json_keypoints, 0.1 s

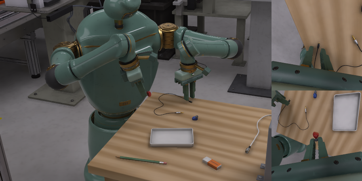R 589 -49 139, -5 32 -95, 97 -21 -12, 10. L 497 180 24, 0 1 -100, 26 -97 -1, 21. Camera 1828 -474 813, -85 27 -45, 34 94 -7
{"right": {"points": [594.6, -87.5, 252.4, 574.3, -46.3, 140.6, 603.0, -52.3, 137.0]}, "left": {"points": [496.7, 178.8, 143.7, 502.1, 160.6, 23.5, 491.6, 199.9, 23.9]}}

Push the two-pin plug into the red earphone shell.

{"right": {"points": [594.7, -87.9, 252.6, 579.1, -47.7, 140.1, 598.6, -51.8, 137.7]}, "left": {"points": [499.8, 177.3, 139.0, 505.9, 158.4, 19.0, 494.0, 197.2, 19.1]}}
